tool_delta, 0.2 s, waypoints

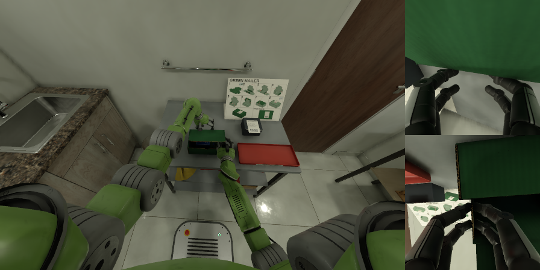R 130 663 463, 6 31 95, -100 -5 7, 0, tips 18 -7 146, 18 6 146, -18 7 147, -18 -6 146. L 31 704 612, 35 92 20, -94 33 12, 50, tips 19 33 147, 18 -33 147, -18 -33 147, -18 33 146. Base. Camera 1571, 0 79 61, 100 0 0

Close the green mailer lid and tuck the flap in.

R500500498500500500501t500499500i500501500m500501500r500499500 L501500502500500500501t500499500i500499500m500499500r500501500 B500500500
